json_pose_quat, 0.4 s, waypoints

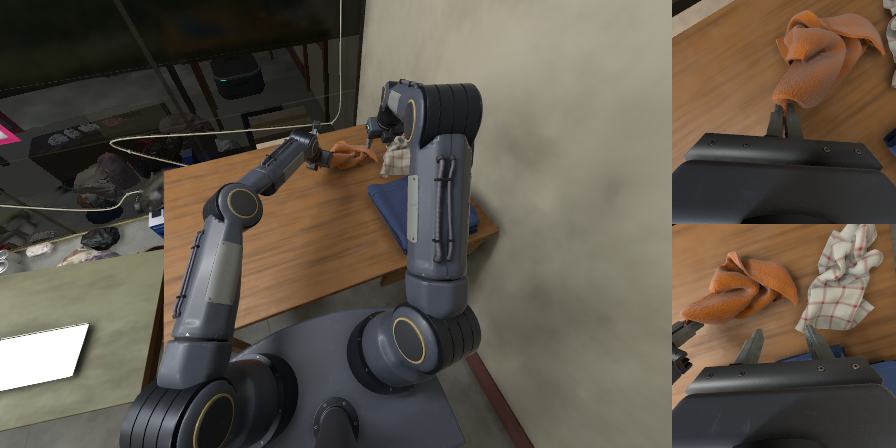R 657 -367 936, 34 -5 -94, -14 -99 0, 60. L 714 -175 845, 44 -33 -84, -60 -80 0, 3. Base. Head -17 57. Camera 41 -22 1505, 51 -16 -84, -30 -96 0
{"right": {"position": [0.657, -0.367, 0.936], "rotation": [0.014, 0.982, -0.071, 0.174], "gripper": 0.060}, "left": {"position": [0.714, -0.175, 0.845], "rotation": [0.089, 0.910, -0.301, 0.271], "gripper": 0.003}, "base": [0.000, 0.000, 0.000], "head": [-0.300, 1.001]}

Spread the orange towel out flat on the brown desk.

{"right": {"position": [0.617, -0.360, 0.957], "rotation": [-0.007, 0.979, 0.027, 0.202]}, "left": {"position": [0.697, -0.162, 0.909], "rotation": [0.083, 0.915, -0.303, 0.253], "gripper": 0.000}}
